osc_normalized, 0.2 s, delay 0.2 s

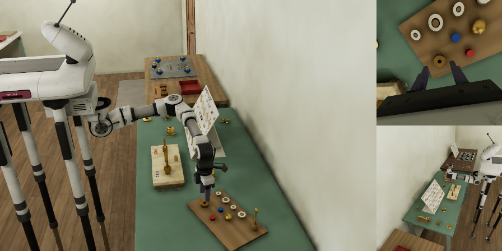R 680 -313 72, 0 0 -100, 17 -99 0, 52. Base. Camera 474 -1448 1027, 11 88 -47, 99 -14 -3

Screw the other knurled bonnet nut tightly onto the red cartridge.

[0.000, 0.000, -0.125, 0.000, 0.000, 0.000, 0.06, 0.000, 0.000, 0.000]
